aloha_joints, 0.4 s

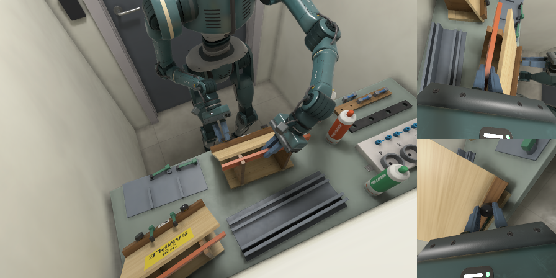R joints -19 7 -21 128 -24 -58 79, 407 -160 74, 81 -4 -58, -48 -60 -63, 27. L joints 76 3 -70 48 -85 72 -54, 579 -84 194, -4 -58 -81, -100 5 0, 9. Torso joints 484. Base. Camera 839 -321 842, -51 12 -86, 38 92 -10
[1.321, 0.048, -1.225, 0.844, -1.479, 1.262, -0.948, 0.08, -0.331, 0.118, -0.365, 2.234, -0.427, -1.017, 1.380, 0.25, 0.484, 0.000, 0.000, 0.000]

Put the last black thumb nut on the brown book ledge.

[1.322, 0.045, -1.225, 0.839, -1.477, 1.265, -0.950, 0.00, -0.351, 0.083, -0.331, 2.229, -0.404, -0.984, 2.200, 0.00, 0.483, 0.000, 0.000, 0.000]
